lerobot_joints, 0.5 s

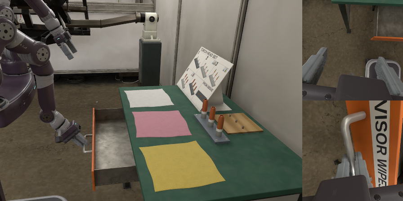R joints -50 32 84 68 -133 43 94, 353 -12 733, 64 0 -76, 76 0 64, 12. L joints 53 -15 20 133 44 31 -97, 296 367 1076, 47 3 -88, -12 -99 -9, 94. Torso joints 718. Base. Camera 438 -1031 1414, 20 89 -41, 98 -20 4
{"right_j1.pos": -50.0, "right_j2.pos": 31.9, "right_j3.pos": 83.7, "right_j4.pos": 68.1, "right_j5.pos": -133.4, "right_j6.pos": 42.7, "right_j7.pos": 94.1, "right_grip.pos": 12, "left_j1.pos": 52.9, "left_j2.pos": -15.4, "left_j3.pos": 20.1, "left_j4.pos": 132.7, "left_j5.pos": 44.0, "left_j6.pos": 31.1, "left_j7.pos": -97.0, "left_grip.pos": 100, "t1.pos": 718.1, "forward.pos": 0.0, "left.pos": 0.0, "turn_left.pos": 0.0}

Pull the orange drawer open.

{"right_j1.pos": -50.2, "right_j2.pos": 31.6, "right_j3.pos": 83.8, "right_j4.pos": 68.3, "right_j5.pos": -133.3, "right_j6.pos": 42.5, "right_j7.pos": 94.6, "right_grip.pos": 0, "left_j1.pos": 53.0, "left_j2.pos": -15.5, "left_j3.pos": 20.1, "left_j4.pos": 132.7, "left_j5.pos": 44.0, "left_j6.pos": 31.1, "left_j7.pos": -97.1, "left_grip.pos": 100, "t1.pos": 718.2, "forward.pos": -36.0, "left.pos": -0.2, "turn_left.pos": 0.0}
